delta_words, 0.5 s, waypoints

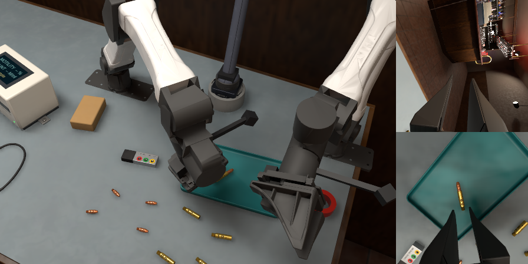R 53 670 490, 20 97 15, 60 0 -80, 23. L 151 503 229, -42 18 -89, -42 -91 2, 30. Camera 736, 1 75 66, 100 -1 0

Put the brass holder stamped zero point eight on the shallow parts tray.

R up 41 away 1 tipnear 1 tipright 1 L right 0 tipaway 0
